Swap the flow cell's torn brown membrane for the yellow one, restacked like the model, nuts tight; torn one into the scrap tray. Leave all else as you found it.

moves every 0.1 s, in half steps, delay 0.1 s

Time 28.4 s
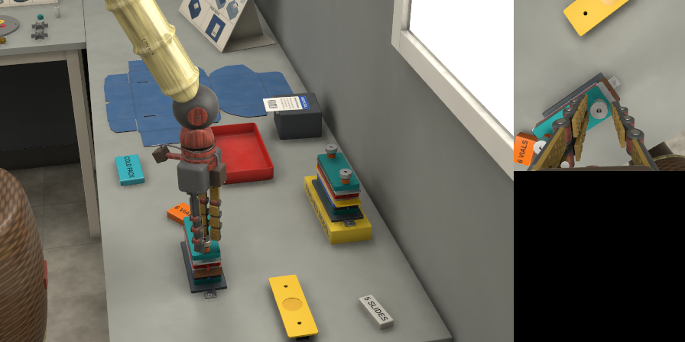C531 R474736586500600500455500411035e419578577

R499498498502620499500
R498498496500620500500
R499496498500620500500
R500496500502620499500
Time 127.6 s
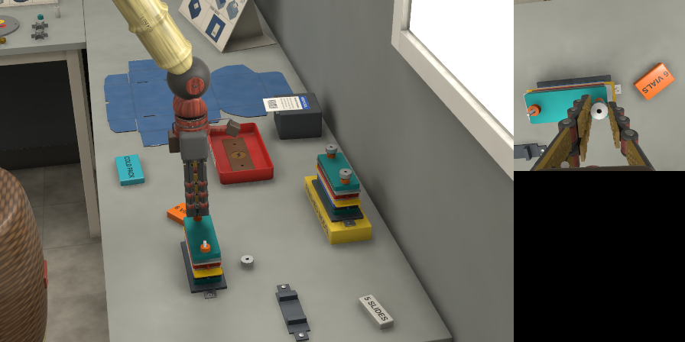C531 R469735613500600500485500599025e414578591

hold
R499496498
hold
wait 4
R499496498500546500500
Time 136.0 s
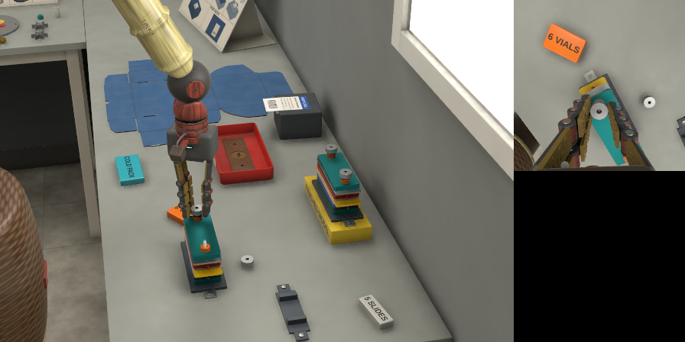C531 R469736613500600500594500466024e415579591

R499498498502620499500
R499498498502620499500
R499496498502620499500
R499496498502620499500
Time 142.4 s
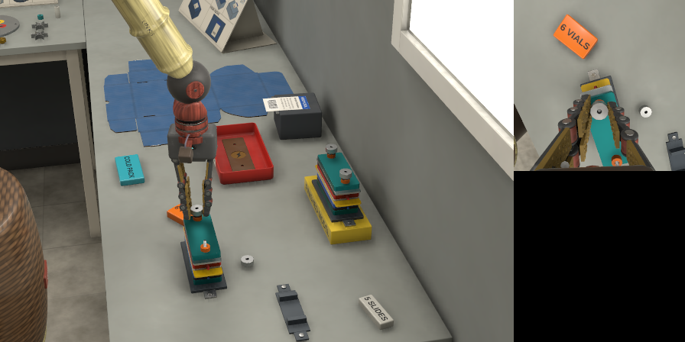C531 R469737613500600500599500486025e415579591

R499496498502620499500
R499496498502620499500
R499496498502620499500
R499496498502620499500
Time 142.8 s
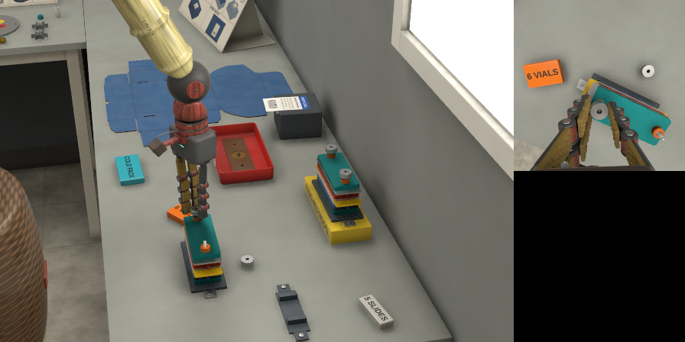C531 R469737613500600499556500417025e415579591

R499496498502620499500
R499496498502620499500
R499496498502620499500
R499496498502620499500
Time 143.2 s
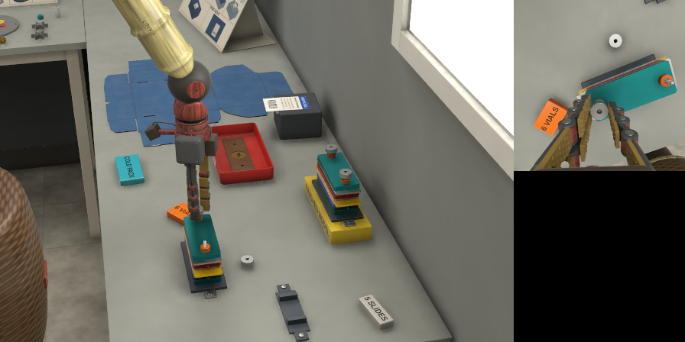C531 R469737613499600499477499403025e416579592

R499496498502620499500
R499496498502620499500
R499496498501620497500
R499496498501620497500
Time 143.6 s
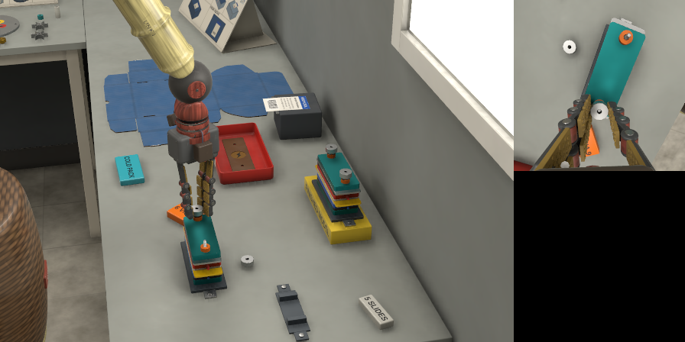C531 R469737613499600499412499452025e416579592

R499496498501620497500
R499496498501620497500
R499496498501620497510
R499496498501620497500
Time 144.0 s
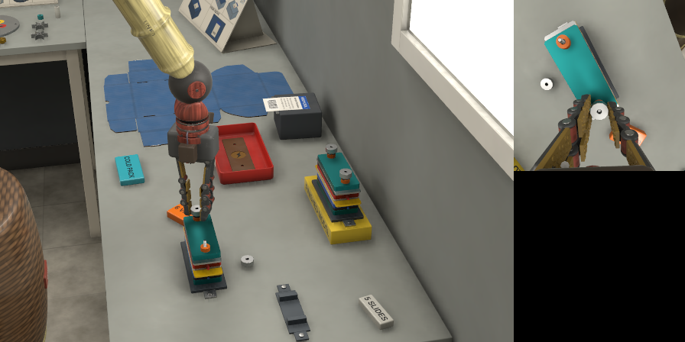C531 R469737613499600499405499533025e416579592

R499496498501612497500
R499496498501574497500
hold
R496498497500506500500
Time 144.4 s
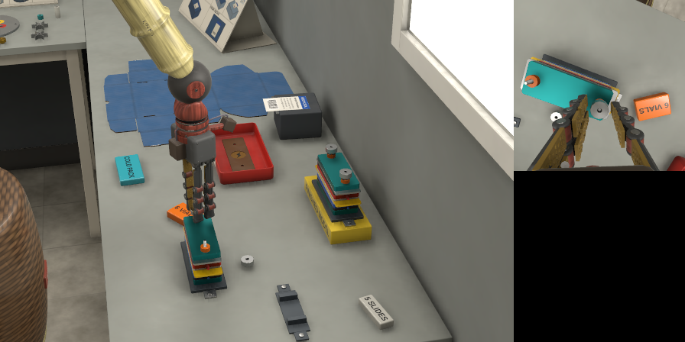C531 R469737613500600500443500582035e415579591

hold
hold
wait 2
R499498498500452500500
R499498498500406500500
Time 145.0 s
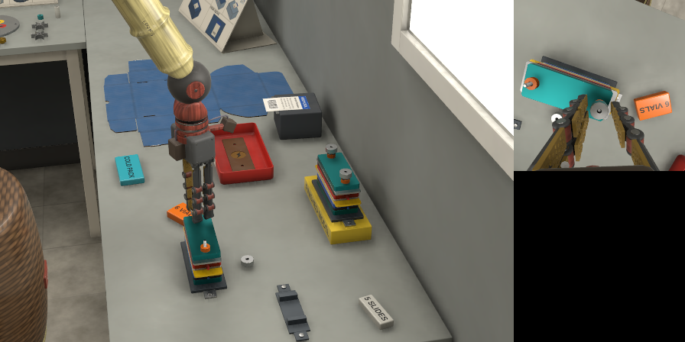C531 R469737613500600500444500583035e415579591

R499496498500382500500
R498496496500382500500
R496496497500380500500
R496498497500380500500
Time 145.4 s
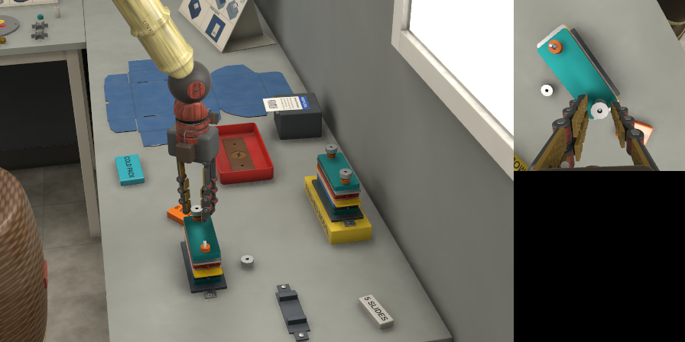C531 R469737613500600500403500526035e415579591

R499496498500380500500
R499496498500380500500
R499496498499380498500
R498498496499380498500
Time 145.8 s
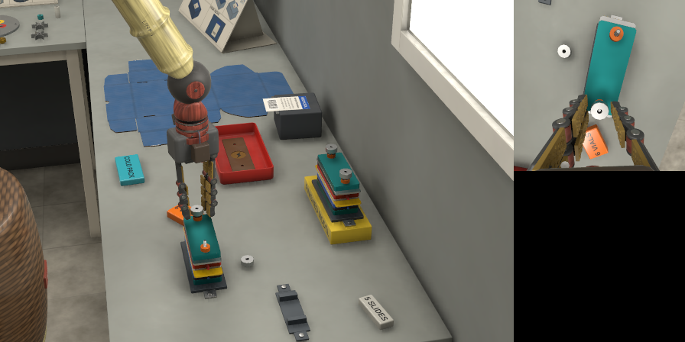C531 R469737613500600500416500446035e415579591

R498498496500380500500
R498496496498380501500
R499496498500380500500
R497496499500380500500
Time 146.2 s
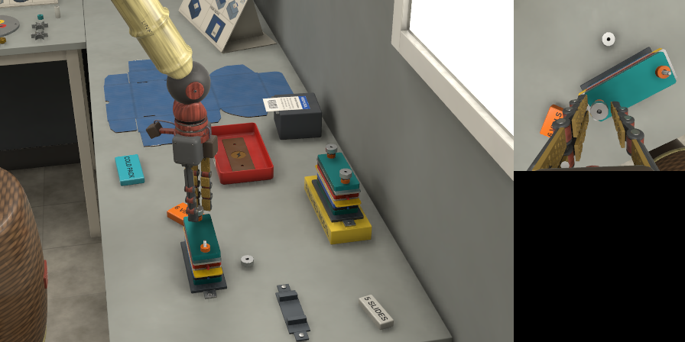C531 R469737613500600500484500401035e415579591

R499498498500380500500
R499496498499380498500
R499496498499382498500
R496496497500382500500
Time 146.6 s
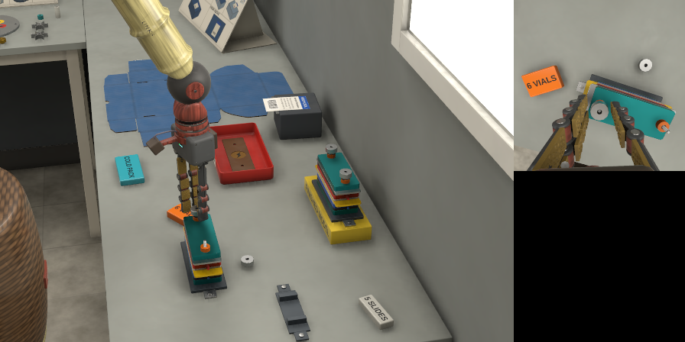C531 R469737613500600500563500422035e415579591

R496498497498380501500
R499498498499380498500
R499498498499380498500
R499496498500380500500
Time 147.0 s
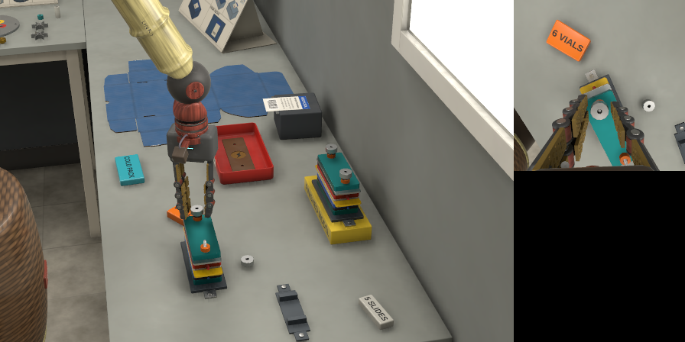C531 R469737613500600500600500494035e415579591

R499496498498380501500
R499496498500380500500
R498498496500380500500
R498496496499380498485
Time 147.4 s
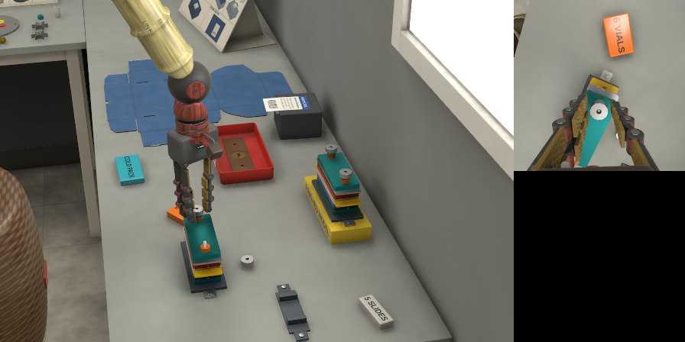C531 R469737613500600500572500570035e416579591

R499496498499380498500
R497496499500388500500
R497498499500426500500
R499498498500478500500
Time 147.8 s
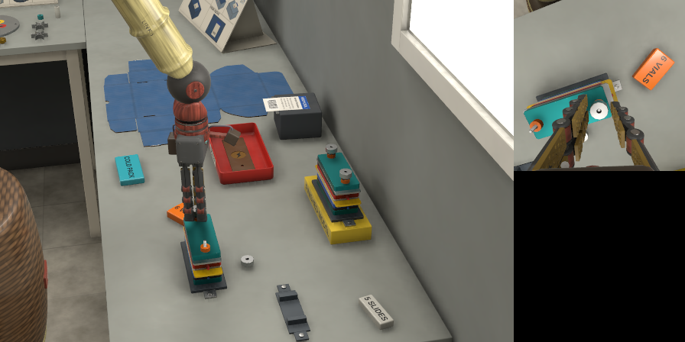C531 R469737613500600500498500600033e415579591

R498496496500542500500
R499496498502590499500
R499496498502614499500
R499496498502620499494
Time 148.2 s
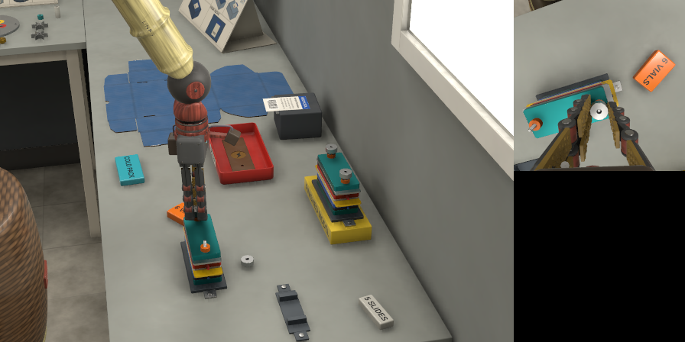C531 R469737613500600500514500599025e415579591

R499496498503620501500
R499496498503620501500
R499496498502620499500
R497496499500620500500
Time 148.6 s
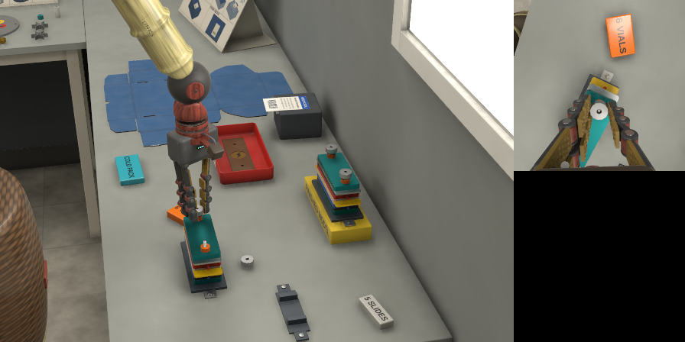C531 R469737613500600500583500556024e416579591

R497496499502620499500
R497496499502620499500
R499496498502620499500
R499496498502620499500
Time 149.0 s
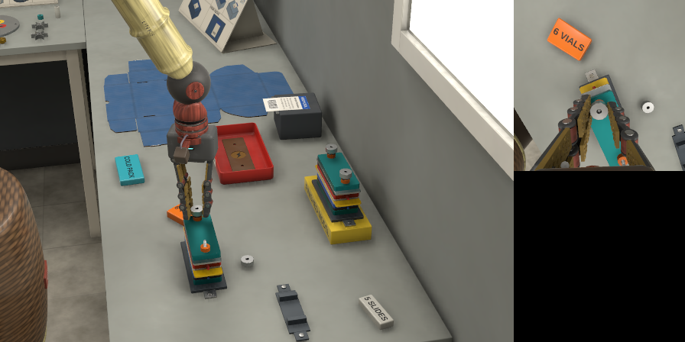C531 R469737613500600500597500476024e415579591

R499496498502620499500
R499496498502620499500
R499496498502620499500
R499496498502620499500
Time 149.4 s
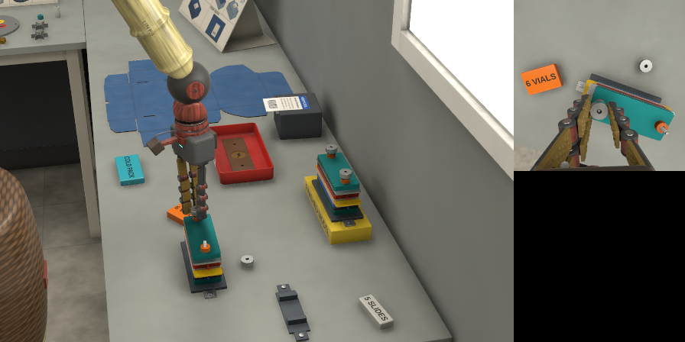C531 R469737613500600499548499412024e416579592

R499496498502620499500
R499496498502620499500
R499496498502620499500
R499496498502620499500
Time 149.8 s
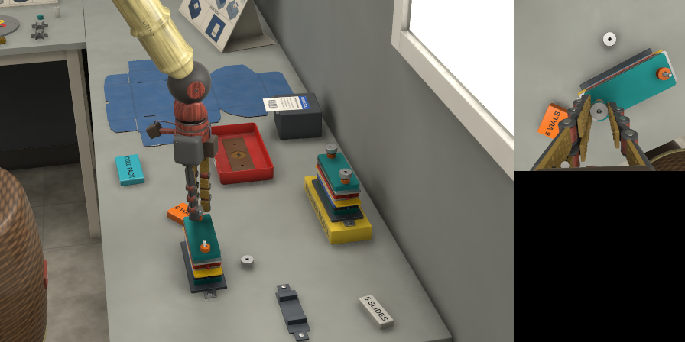C531 R469737613499600499467499406024e416579592

R499496498502620499500
R499496498501620497500
R499496498501620497500
R499496498501620497500
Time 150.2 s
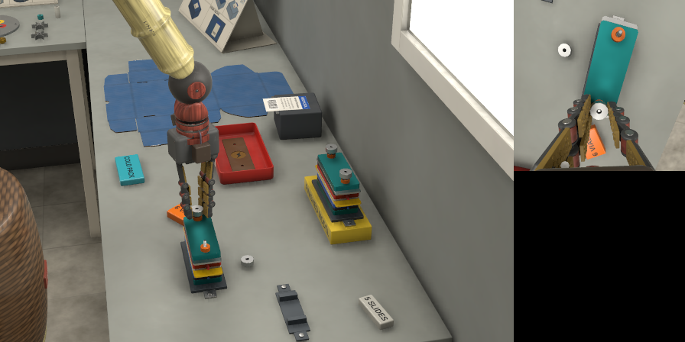C531 R469737613499600499408499461024e416579592

R499496498501620497500
R499496498501620497510
R499496498501620497500
R499496498502612499500
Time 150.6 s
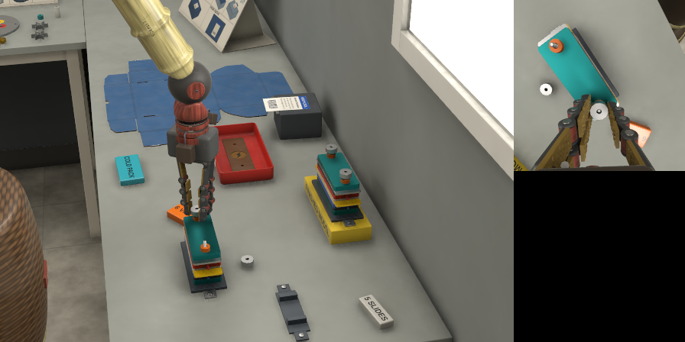C531 R469737613499600500409500542024e416579592

R499496498502574499500
hold
hold
R496498497500500500500
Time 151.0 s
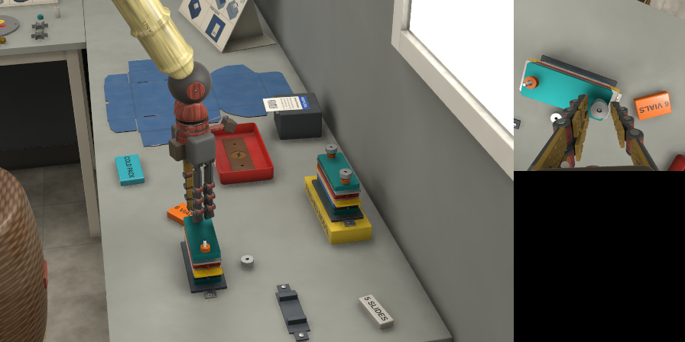C531 R469737613500600500444499583035e416579591

hold
hold
hold
R499496498499454498500
R499496498499408498500
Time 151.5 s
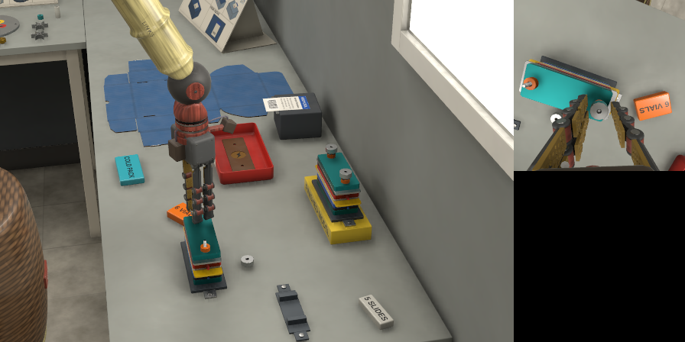C531 R469737613500600500443500582035e416579591

R499496498500382500500
R498498496498380501500
R498498496498380501500
R496496497500380500500
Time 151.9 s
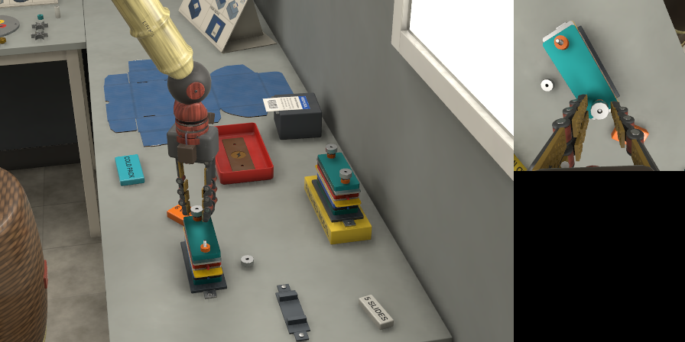C531 R469737613500600500401500516035e416579591

R499496498500380500500
R499496498500380500500
R499498498500380500500
R499496498500380500500
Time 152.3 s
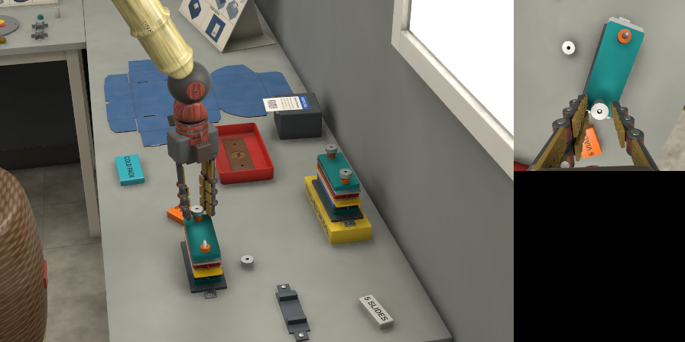C531 R469737613500600500422500437035e416579591

R498496496500380500500
R498496496499380498500
R496498497499380498500
R497498499500380500500
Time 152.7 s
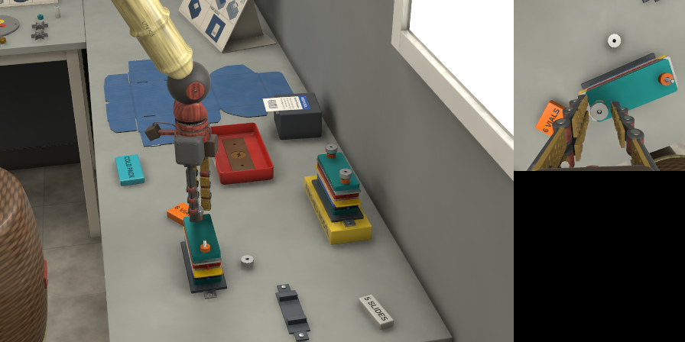C531 R469737613500600500494500400035e415579591

R499496498498380501500
R501496497500380500500
R499496498500380500500
R496498497500382500500
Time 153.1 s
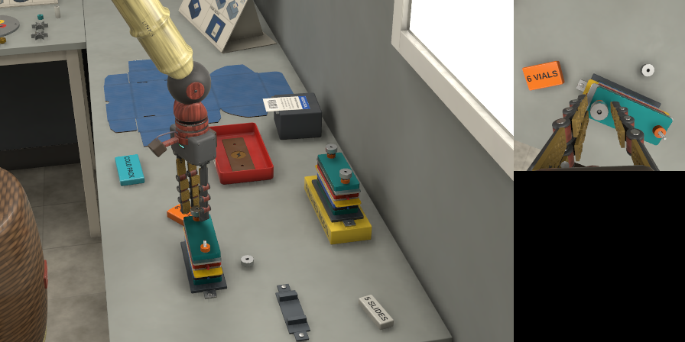C531 R469737613500600500570500429035e416579591

R497496499499380498500
R499496498499380498500
R499496498499380498500
R498498496500380500500
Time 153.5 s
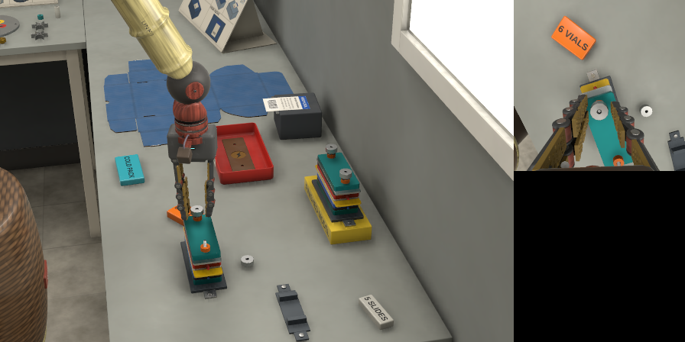C531 R469737613500600500600500504035e415579591

R498498496500380500500
R499496498500380500500
R499496498499380498500
R497496499499380498482
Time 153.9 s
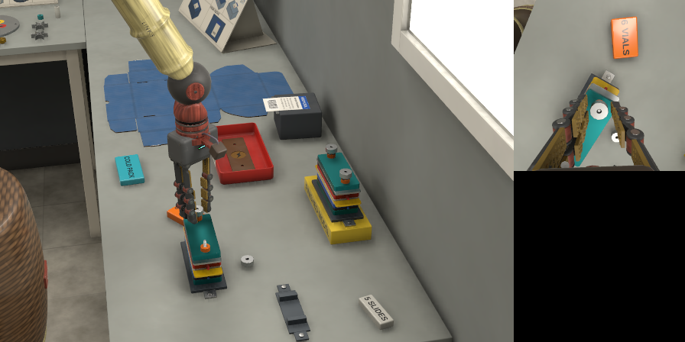C531 R469737613500600500564500577035e416579591

R496498497497380499500
R499498498498388501500
R499498498500428500500
R499496498502478499500
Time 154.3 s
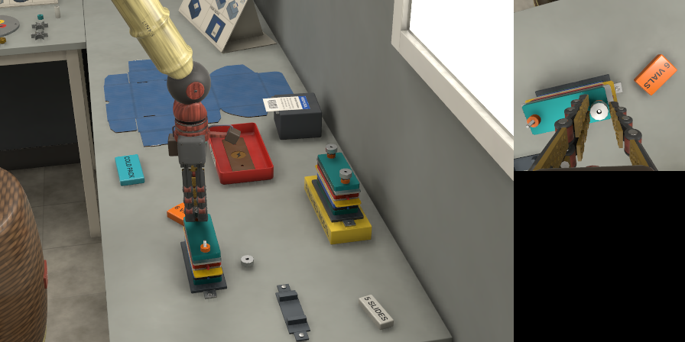C531 R469737613500600500490500600027e416579592

R498496496502540499500
R498496496500590500500
R498496496501616502500
R496496497503620501500
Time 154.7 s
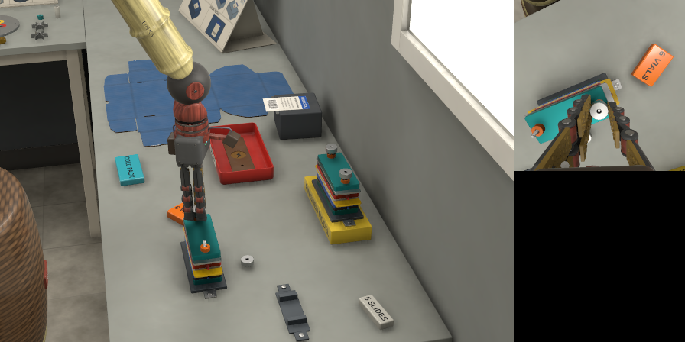C531 R469737613500600500525500597024e415579591

R497496499502620499490
R497496499502620499500
R497496499502620499500
R497496499502620499500
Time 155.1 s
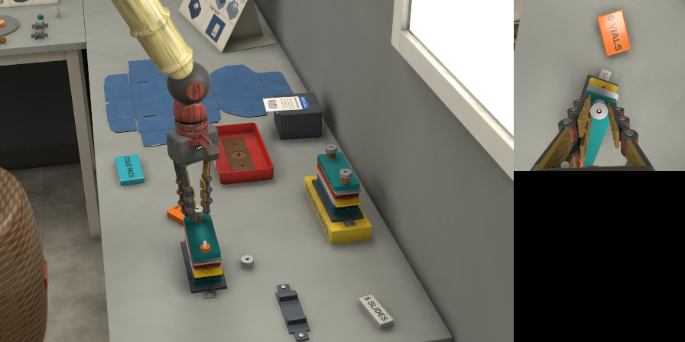C531 R469737613500600500588500547024e415579591

R497496499502620499500
R497496499502620499500
R497496499502620499500
R499496498502620499500
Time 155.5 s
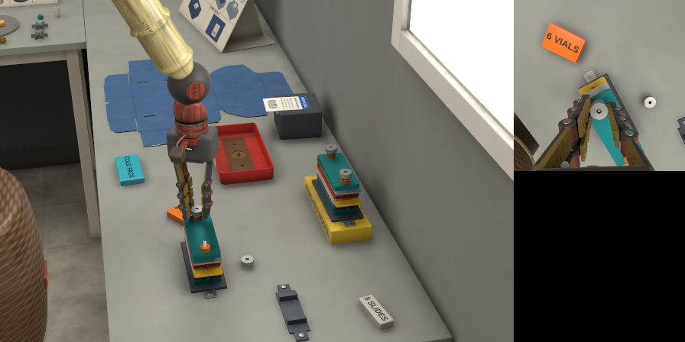C531 R469737612500600499594500466024e416579592

R499496498502620499500
R500496500502620499500
R500496500502620499500
R500496500502620499500
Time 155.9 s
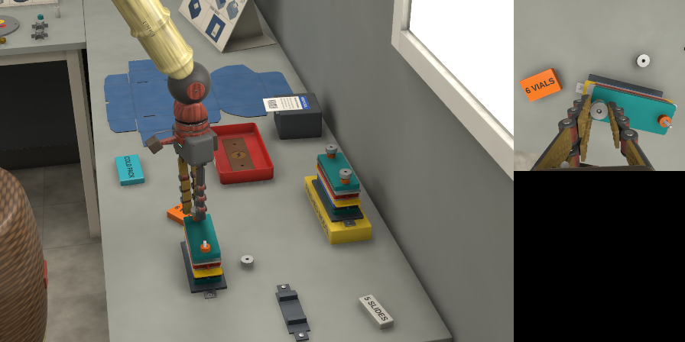C531 R469737612499600499538499408024e416580592

R500496500504620498500
R500496500503620496500
R499496498501620497500
R499496498502620499500
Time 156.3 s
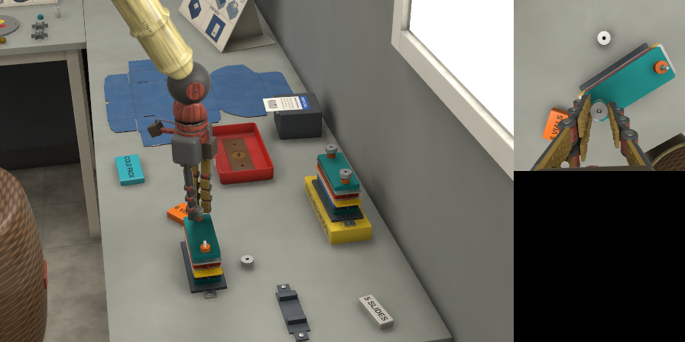C531 R469737613500600499458499409024e416580592

R499496498502622499500
R501496497502622499500
R501496497502620499500
R499496498502620499500
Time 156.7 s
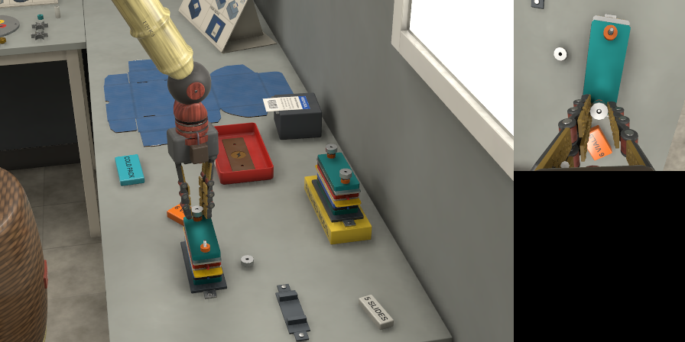C531 R469737613499600499404499471024e416580592

R499496498502622499500
R499496498502622499500
R499496498502622499500
R499496498500614500500
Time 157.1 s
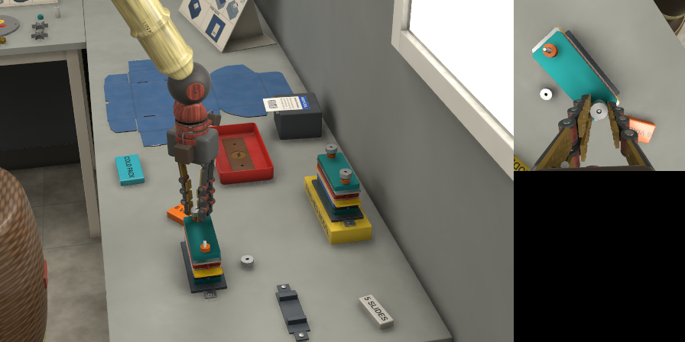C531 R469737613500600500414500551024e416580591

R499496498500574500500
R498496496500532500500
hold
hold
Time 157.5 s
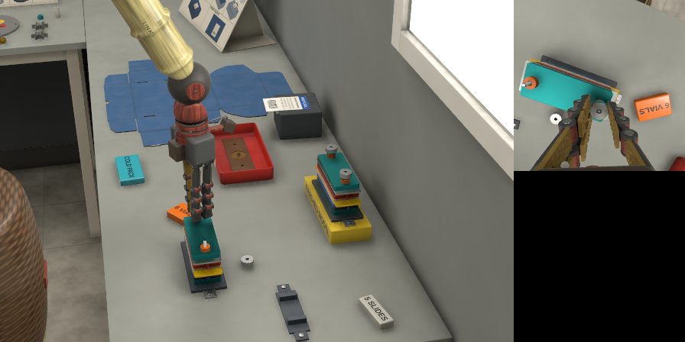C531 R469737613500600500443500582024e416580591

R499496498500502500520
hold
hold
hold
R498496496
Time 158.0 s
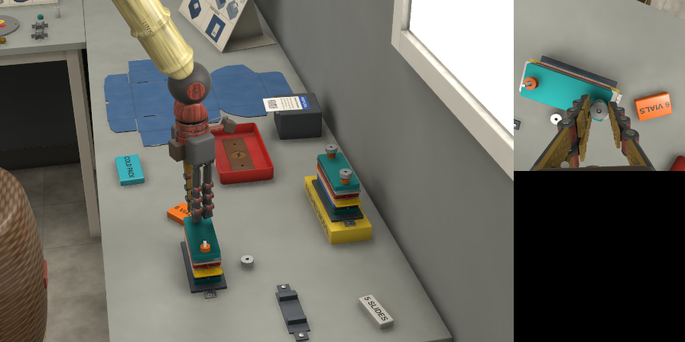C531 R469737613500600500444500583029e416580591

hold
hold
hold
R499496498500498500500
R499486498500492500500
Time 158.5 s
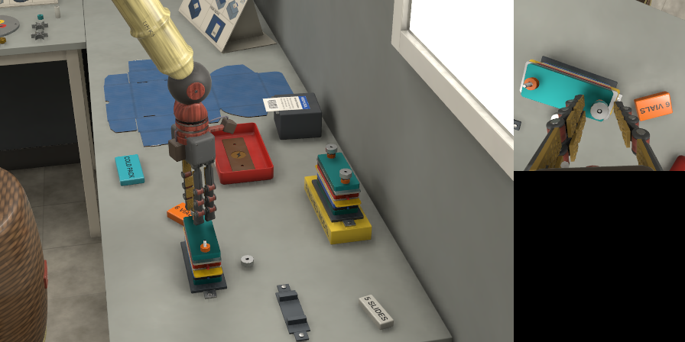C531 R469737613499600500444500583044e416579591

R499472498502482499500
R501456497502452499500
R506448493500420500500
R524454485497400499500
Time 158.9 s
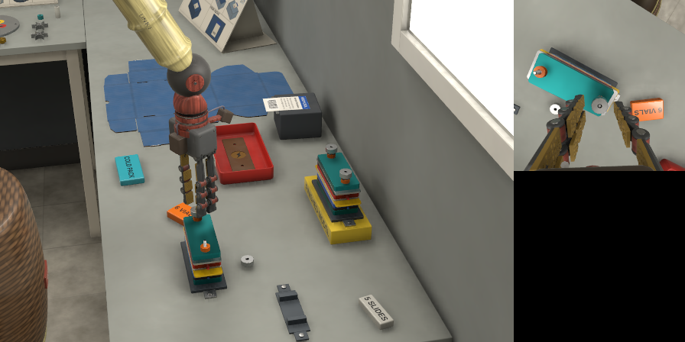C531 R469732613500600500427500568044e413577590

R542468476498394501500
R553482471498392501500
R556490469500390500500
R556496469500390500500
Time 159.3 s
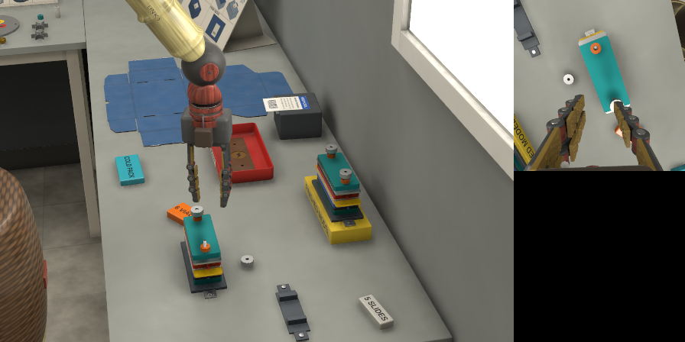C531 R478726608500600500400500501044e414575587

R552502469500390500500
R551512472499390498500
R547528474499390498500
R536542479499390498500
